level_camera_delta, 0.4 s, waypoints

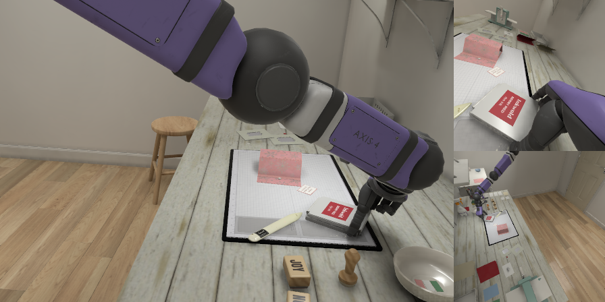R 285 411 653, -24 96 12, 51 3 86, 53, tips 15 -3 122, 15 98 120, 7 32 71, -8 29 65, -17 31 58. Base. Camera 434, 2 39 92, 100 -4 0

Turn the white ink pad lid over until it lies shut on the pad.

R500499500500500498501t500499500i500501500m500500501r499500500l499500500 B500500500
